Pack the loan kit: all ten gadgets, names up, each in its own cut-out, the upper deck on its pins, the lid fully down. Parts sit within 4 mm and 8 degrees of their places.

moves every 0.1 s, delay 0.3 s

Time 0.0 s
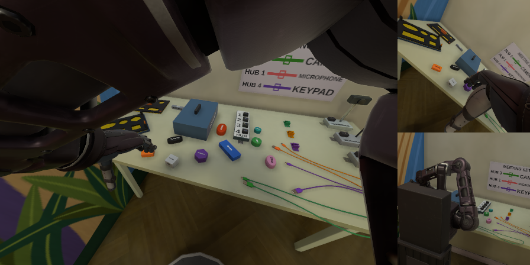C541 R461559291500600500527500596081t513490603i518589604m503590605r489590602l476588586e519492260

hold
R500498500
R500494500e500494500
R500488500e500487500
R500481500e500480500
R500476500e500477500
R500471500e501475499
R500473500e501476499
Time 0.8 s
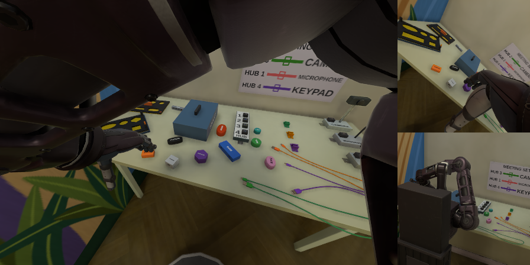C541 R461559291500600500527500596081t513490603i518589604m503590605r489590602l476588586e519492260

R500476500e500478500
R500478500e500478500
R500478500e500478500
R500479500e500478500
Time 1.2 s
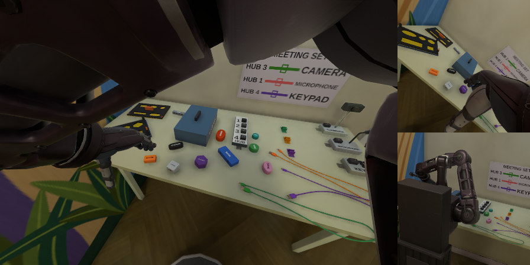C541 R461557291500600500527500596081t513490603i518589604m503590605r489590602l476588586e519491260

R500478500e500478500
R500478500e500478500
R500478500e500478500
R499479500e500478501
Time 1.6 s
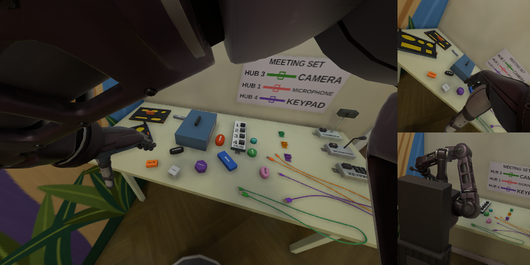C541 R461557291500600500527500596081t513490603i518589604m503590605r489590602l476588586e519491260

R499478500e499478501
R500477500e500477500
R500478500e500477500
R500479500e500477500
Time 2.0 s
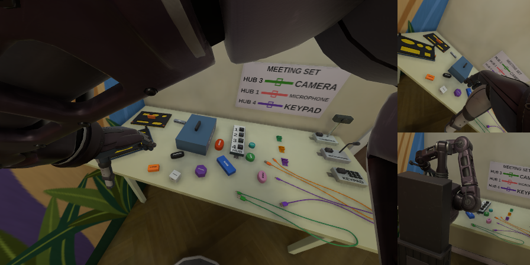C541 R461557291500600500527500596081t513490603i518589604m503590605r489590602l476588586e519491260

R500482500e498478501
R500487500e498482501
hold
hold
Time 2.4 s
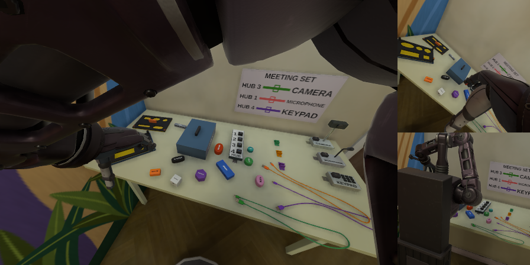C541 R461557291500600500527500596081t513490603i518589604m503590605r489590602l476588586e519491260

hold
hold
hold
hold
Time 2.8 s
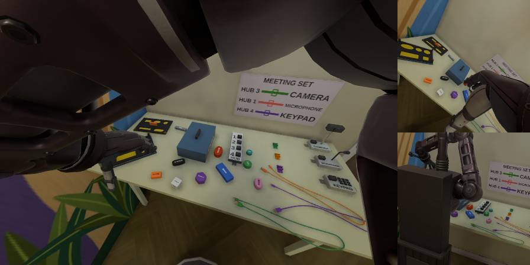C541 R461559291500600500527500596081t513490603i518589604m503590605r489590602l476588586e518492261

R500499500r500499500
Ri501500500m501500500r500485501l500495502
Ri502500500r501459492l503472506
Rm502500500r502448467l506450491
Rr502464457l505453467
Rr501487465l501476462
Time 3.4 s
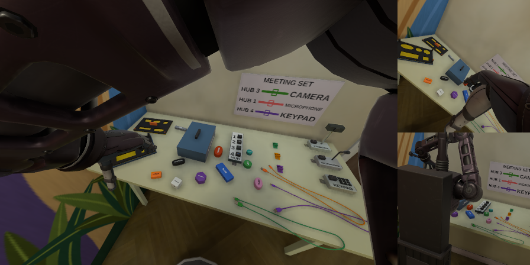C541 R461559291500600500527500596081t513490603i518589604m504590605r489585603l476586587e519492260

Rl501495476
Rr500500494l501502491
R501500500t500504501i500495501m500495500l501501496
R507505504t500512501i500487501m500488500
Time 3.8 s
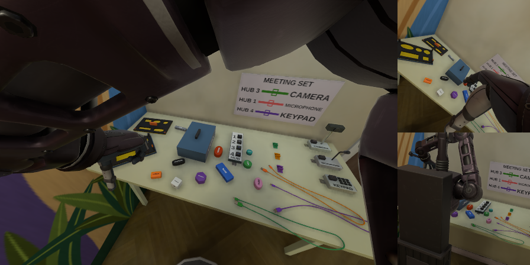C541 R461559291500600500527500596081t513490603i520589604m505590605r491534561l481531560e519492260

R516511510t500508501i500493501m500488500
R527518517500499500500t500505500i500496500m500495500
R535523522i500501500e528507519
R541527526500499500500t500510501i500495500m500496500r500500499l500500499e535514528
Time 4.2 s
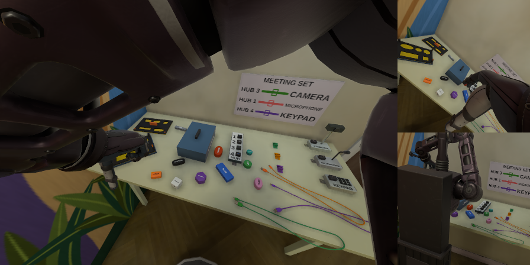C541 R462560291500600500527500596076t513495604i520582606m505584605r491534556l482533550e519492261

R542529527500499500500t500503500i500498500m500498500r501500500l500499500e542524535
R543530528500498500500t500509500i500497500m500495499r500500499l500500499e547532538
R543531527t500498500i501500500m500501500r500500501l500500501e547534532
R543530527t500497500m500501500e538521517
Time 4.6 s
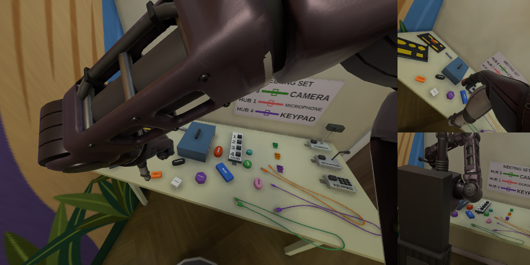C541 R474568299500600500526500597064t513501605i520578606m505578605r491534555l482533550e529495268

R543530526500499499500e532514507
R542529526e531514505
R542530526500498500500l500500499e537524508
R542530527i499500500e538528507
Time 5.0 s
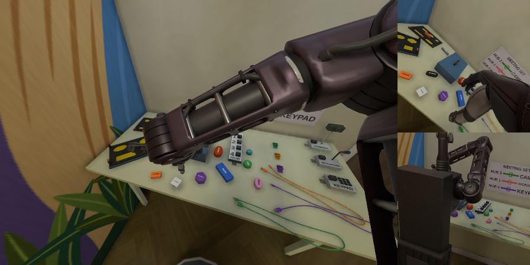C541 R491580310499600500524500597059t513504605i520576606m505576605r492534556l482533550e546506280

R542530527501499500500e537529505
R542530527501499499500e538535504
R541530526e537536502
R542531526500499500500e533532498
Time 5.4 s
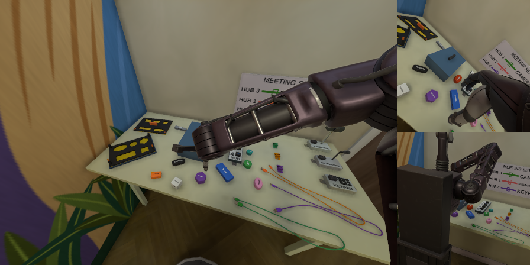C541 R509592321499600499522501598061t513503605i520576606m505576605r492534556l482533550e561514283

R542531526e526526496
R541531526501498500500
R540530526e522532496
R540531526e522536495
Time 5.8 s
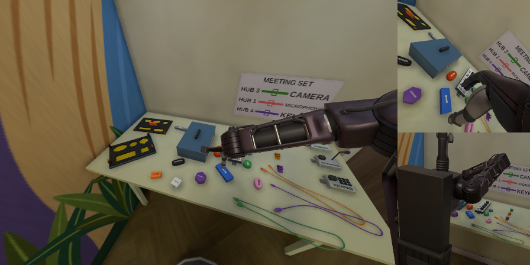C541 R525605332500600499521501598061t513503605i520576606m505576605r492534556l482533550e574528284

R540532526501499500500e519539495
R539533525e513535496
R538534525501499500500e506531499
R535533524500499500500e502531501
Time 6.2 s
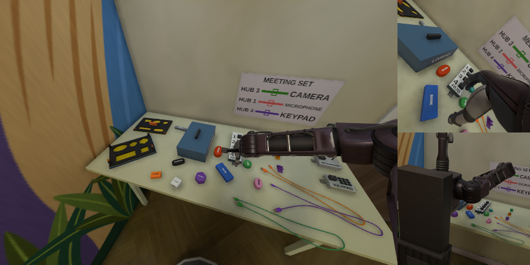C541 R542617343500600500519500598061t513503605i520576606m505576605r492534556l482533550e584540282

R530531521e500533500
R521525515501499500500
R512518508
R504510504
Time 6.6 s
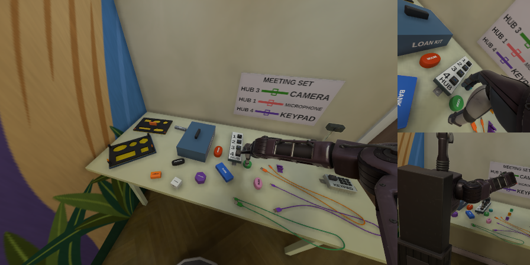C541 R558631353500600499517501599061t513503605i520576606m505576605r492534556l482533550e587553281

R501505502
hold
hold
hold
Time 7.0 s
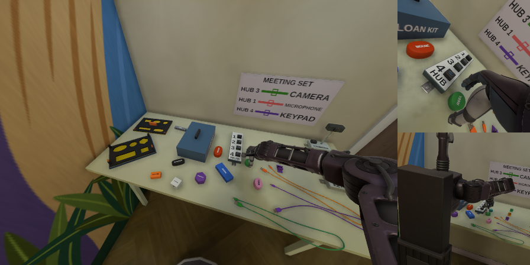C541 R564640357499600500516500599061t513503605i520576606m505576605r492534556l482533550e586561282

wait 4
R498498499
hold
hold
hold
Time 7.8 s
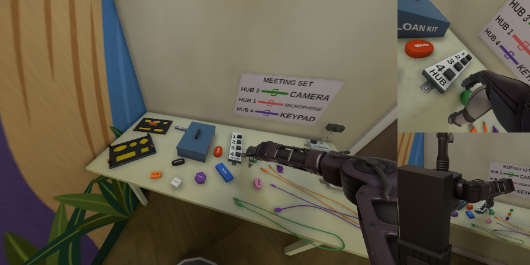C541 R565640358499600500516500599061t513503605i520576606m505576605r492534556l482533550e586562282

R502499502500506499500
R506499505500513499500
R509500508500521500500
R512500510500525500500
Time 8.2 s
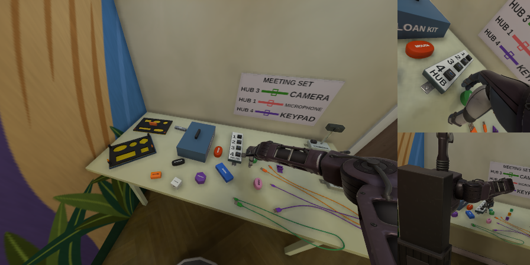C541 R564640357499600500516500599061t513503605i520576606m505576605r492534556l482533550e586562282

R514500511500528500500
R513499512500526500500e479506513
R513499511500519500500
R511499510500510499500
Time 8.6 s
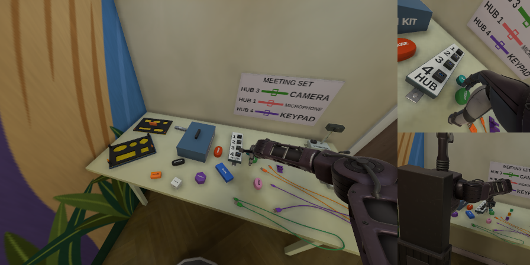C541 R568640360500600500540500592061t513503605i520576606m505576605r492534556l482533550e582564284

R509499507500504499500
R504499504
hold
hold
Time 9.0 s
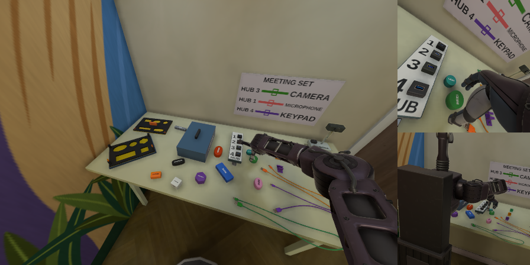C541 R574640365499600500563501578061t513503605i520576606m505576605r492534556l482533550e576566287

hold
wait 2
R500505499
R501510499
R500514500
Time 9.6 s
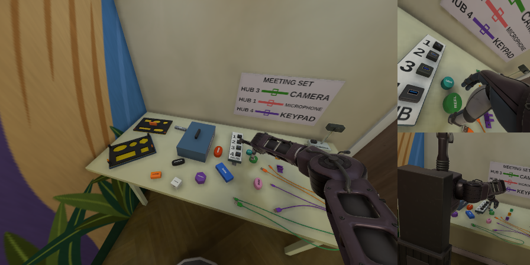C541 R575640366500600500564500577061t513503605i520576606m505576605r492534556l482533550e574567288

R499514500t500504500i500496500m500494500
R499513500t500510500i500489500m500488500
R500509499t500510500m500488500
R499505499t500509500i500489500
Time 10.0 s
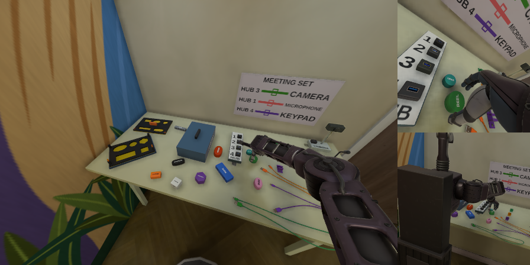C541 R575644366500600500564500577061t513503605i520576606m505576605r492534556l482533550e573569288

Rt500508500i500495500m500495500
Rt500500499i500499500m500499500
Rt500505499i500498499m500497499r500500499
Rt501510498i500495498m500495498r500500497l501500498
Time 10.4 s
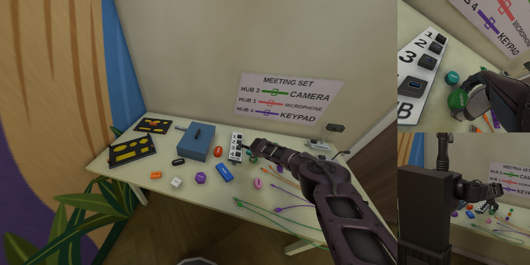C541 R575648366500600500564500577039t513512605i520564606m505564605r492534556l482533550e571573288

Rt501513498i500494499m500494498
Rt501514498i499493499m500493499r500500497l501500498
R499493500i499492499m500492499l501500498
R499484500501499500500r500500498
R497471500501497500500i499493499r500500498l500500498
R493460499500494500500e516469497
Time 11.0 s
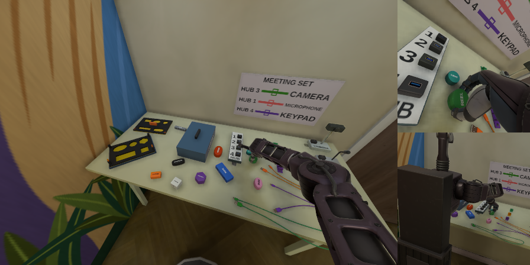C541 R575648366500600500564500577037t513513604i520563605m505563605r492534553l483533547e571573288

R485454498499492500500r500500498l500500498e513464498
R474453498499491500500
R463459498500491500500r500501498l500501499
R454468498500491500500
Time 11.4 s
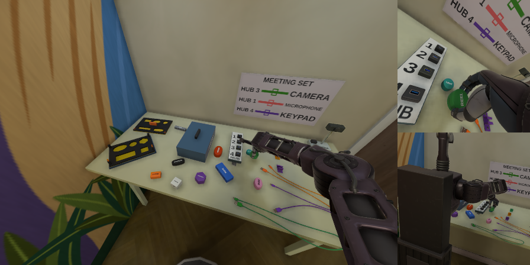C541 R574636366500600501559500580037t513513604i520563605m505562605r492534550l482533545e576565287

R448479497500491500500
R444487497500490500500e482491510
R442493497500490500500r499501499l500501499e478494511
R441497497499490500500e473495512
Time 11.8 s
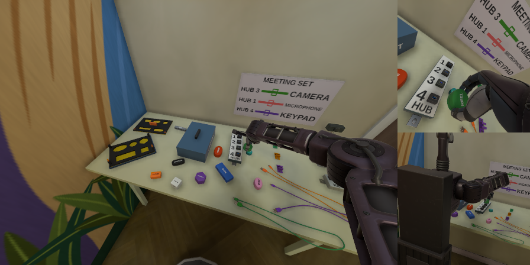C541 R559621366500600500549500587037t513513604i520563605m505562605r492534548l482534544e577554288

R442498498500491500500
R445499498500492500500
R452500497500494500500
R462500497500496500500
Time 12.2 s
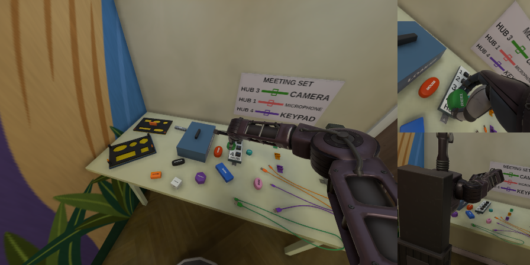C541 R537619365500600500537500593037t513513604i520563605m505562605r491535548l482535543e569551292

R474499498
R487499499
hold
hold
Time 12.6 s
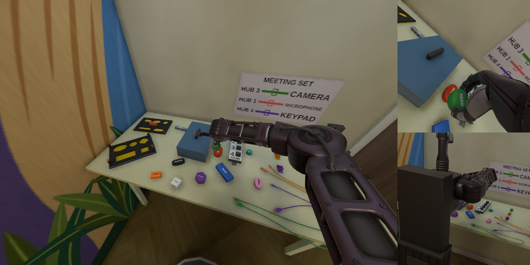C541 R519619364500600500530500595037t513513604i520563605m505562605r491535548l482535543e559552295

hold
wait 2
B501505502
B503515506
R498500500 B505527511
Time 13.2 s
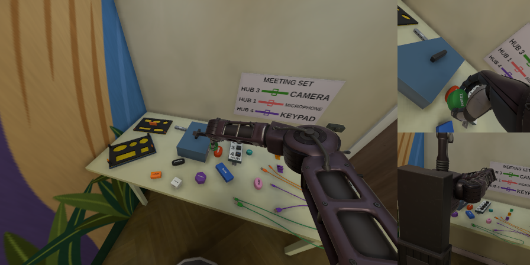C541 R517618364500600500530500595037t513513604i520563605m505562605r491535548l482535543e557552296

B507537516
B509546520
B510554523
B511560525
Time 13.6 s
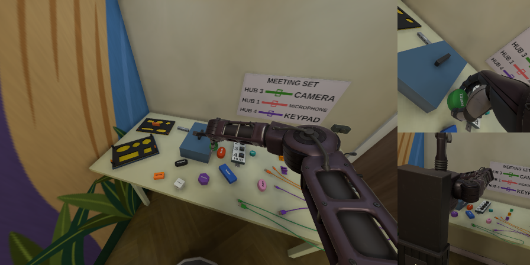C541 R517618364500600500530500596037t513513604i520563605m505562605r491535548l482535543e555553297

B512564527
B512567529
B512567529
B511565528
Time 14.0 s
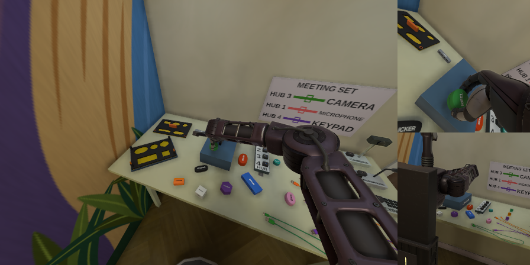C541 R517619364500600500530500596037t513513604i520563605m505562605r491535548l482535543e556553296

B511562526
B510557524
B510551522
B508543519
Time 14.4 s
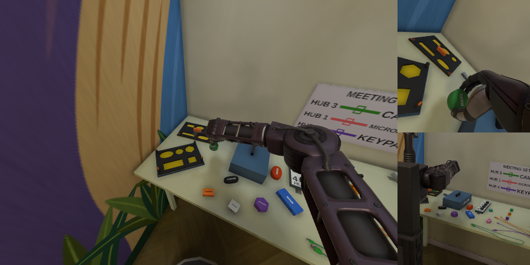C541 R518619363500600500530500596037t513513604i520563605m505562605r491535548l482535543e557552295

B507534514
B505523509
B502511505
hold
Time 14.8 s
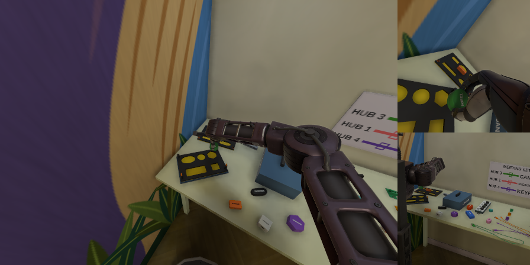C541 R518619363500600500530500595037t513513604i520563605m505562605r491535548l482535543e558552295

hold
hold
hold
Rm500492497r500501499
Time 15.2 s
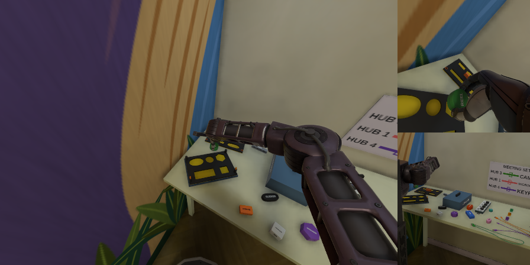C541 R518619363500600500530500595037t513513604i520563605m505562605r491535548l482535543e558552295

hold
hold
hold
hold
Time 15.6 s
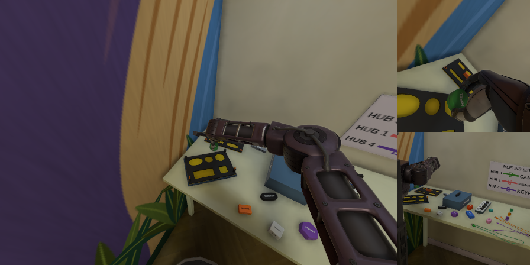C541 R518619364500600500530500596037t513513604i520563605m505562605r491535547l482535543e557553295

R495507500500496500500
R491516501500491500500
R488528502500486500500
R488534503500483500500
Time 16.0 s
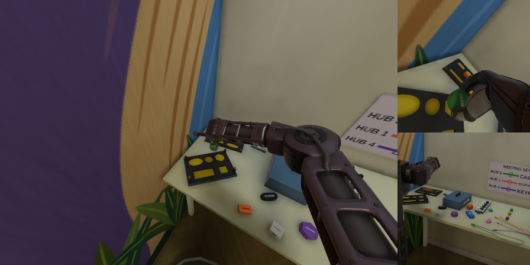C541 R517619364500600500529500596037t513513604i520562605m506562605r491536547l482535543e557552296

R490536502500485500500
R493532501501489500500
R496524499e495515499
R498516499e494507500
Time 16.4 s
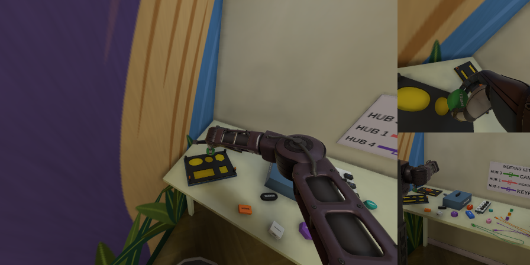C541 R513630365500600499510501599037t513513604i520562605m506562605r491536547l482535543e555559296

R499508499500500500500e496503500
R499503500e499503499
R500501500
hold
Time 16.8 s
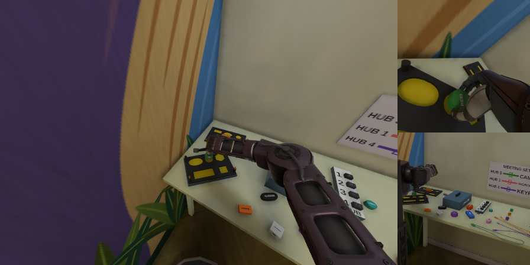C541 R512639365500600500503500600037t513513604i520562605m506562605r491536547l482535543e553566296

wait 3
R500501498
R501502498
R501504498
R500505499
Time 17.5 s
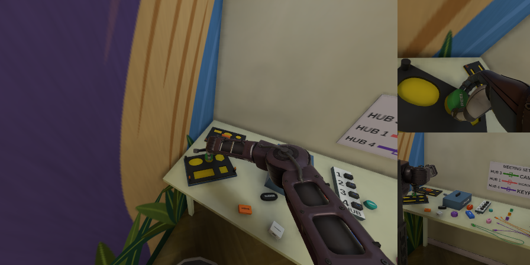C541 R512640365500600500504500600037t513513604i520562605m506562605r491536547l482535543e552567295

R500506499
R499505499
R499505499
R499505500
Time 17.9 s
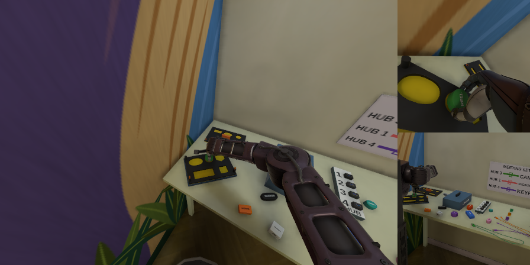C541 R513642365500600500504500600037t513513604i520562605m506562605r491536547l482535543e552568295

R500505500
hold
R499500499
hold
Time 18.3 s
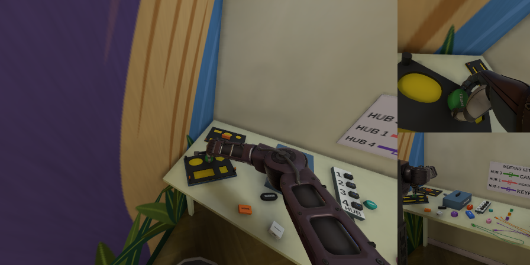C541 R513644365500600500504500600037t513513604i520562605m506562605r491536547l482535543e552570295

hold
Rt500510498i499495499m500494498
Rt500504500i500498500m500498500
Rt500499500i500501500m500501500
Rt500497500i500504500m500503500
Rt500496500i500505500m500505500
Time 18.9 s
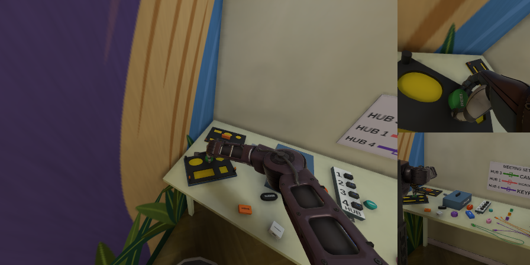C541 R513645365500600500504500600037t513512604i520562605m506562605r491536547l482535543e552571295

Rt500495500i500507500m500508500r500499504l500500502
Rt500498500i500505500m500506500r500499503l500499503
Rr500498506l501498505
R499498499r500500503
